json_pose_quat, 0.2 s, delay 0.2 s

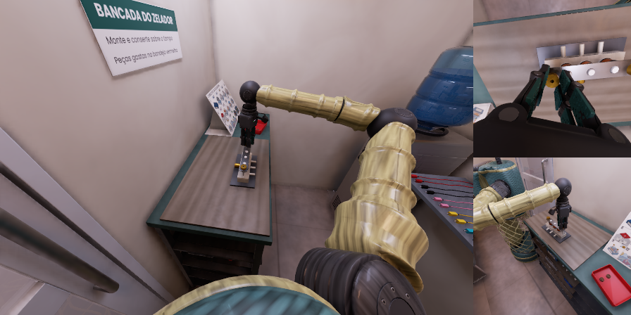R 636 -463 130, 0 0 -100, -41 91 0, 22. Head -34 38. Camera 122 -50 544, 65 -44 -62, -56 -83 0
{"arm": {"position": [0.636, -0.463, 0.130], "rotation": [0.000, -0.210, 0.978, 0.002], "gripper": 0.022}, "head": [-0.595, 0.662]}

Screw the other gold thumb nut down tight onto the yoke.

{"arm": {"position": [0.636, -0.463, 0.120], "rotation": [0.001, -0.210, 0.978, 0.003], "gripper": 0.012}, "head": [-0.594, 0.662]}
